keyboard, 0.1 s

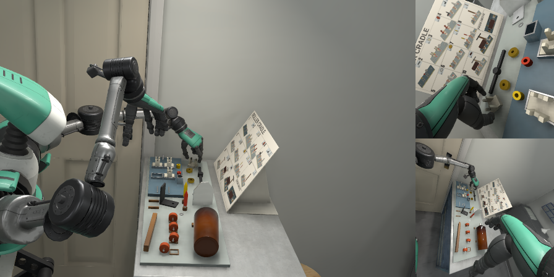R -136 413 1063, 0 100 -1, 50 1 87, 96, tips 15 -12 123, 21 106 124, 4 106 125, -13 107 122, -28 104 102. L 13 737 1693, 15 95 28, -88 0 48, 27, tips 15 -18 124, 15 -76 126, 6 -44 74, -10 -40 66, -22 -39 60. Base. Camera 1648, 4 35 93, 99 -10 0

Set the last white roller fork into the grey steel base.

L> x6 thumb 0 -3 0 index 0 2 0
